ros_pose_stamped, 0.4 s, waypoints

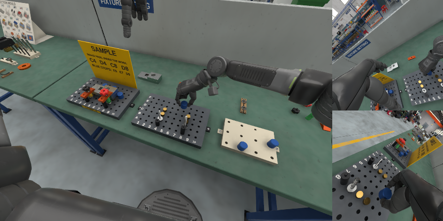R 496 21 89, 0 0 -100, 0 100 0, 14, tips 15 26 124, 15 65 125, 6 45 63, -10 42 56, -22 41 51. L 429 167 429, 0 0 -100, -100 0 0, 96, tips 15 12 123, 21 -106 124, 4 -106 125, -13 -107 122, -28 -104 102. Base. Head 12 50. Camera 75 17 546, 62 13 -77, 20 -98 0
right_pose: {position: {x: 0.4964, y: 0.0213, z: 0.0889}, orientation: {x: 0.001, y: -1.000, z: 0.001, w: 0.002}}
right_gripper: {position: 0.0145}
right_thumb: {thumb_x: 0.0151, thumb_y: 0.0256, thumb_z: 0.1242}
right_index: {index_x: 0.0149, index_y: 0.0654, index_z: 0.1254}
right_middle: {middle_x: 0.0064, middle_y: 0.0448, middle_z: 0.0633}
right_ring: {ring_x: -0.0103, ring_y: 0.0418, ring_z: 0.0560}
right_little: {little_x: -0.0218, little_y: 0.0413, little_z: 0.0510}
left_pose: {position: {x: 0.4293, y: 0.1669, z: 0.4289}, orientation: {x: 0.707, y: -0.707, z: -0.001, w: 0.001}}
left_gripper: {position: 0.0960}
left_thumb: {thumb_x: 0.0151, thumb_y: 0.0120, thumb_z: 0.1231}
left_index: {index_x: 0.0211, index_y: -0.1057, index_z: 0.1242}
left_middle: {middle_x: 0.0040, middle_y: -0.1062, middle_z: 0.1253}
left_ring: {ring_x: -0.0125, ring_y: -0.1069, ring_z: 0.1215}
left_little: {little_x: -0.0281, little_y: -0.1044, little_z: 0.1022}
base: {forward: 0.0000, left: 0.0000, turn_left: 0.000}
head: {pan: 0.205, tilt: 0.870}

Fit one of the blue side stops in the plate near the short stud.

right_pose: {position: {x: 0.5140, y: 0.0772, z: 0.0687}, orientation: {x: 0.000, y: -1.000, z: -0.001, w: -0.001}}
right_gripper: {position: 0.0002}
right_thumb: {thumb_x: 0.0161, thumb_y: 0.0425, thumb_z: 0.1195}
right_index: {index_x: 0.0174, index_y: 0.0476, index_z: 0.1195}
right_middle: {middle_x: 0.0064, middle_y: 0.0446, middle_z: 0.0625}
right_ring: {ring_x: -0.0101, ring_y: 0.0434, ring_z: 0.0554}
right_little: {little_x: -0.0212, little_y: 0.0407, little_z: 0.0517}
left_pose: {position: {x: 0.4294, y: 0.1679, z: 0.4287}, orientation: {x: 0.707, y: -0.707, z: -0.002, w: 0.000}}
base: {forward: 0.0001, left: 0.0001, turn_left: 0.000}
head: {pan: 0.203, tilt: 0.869}
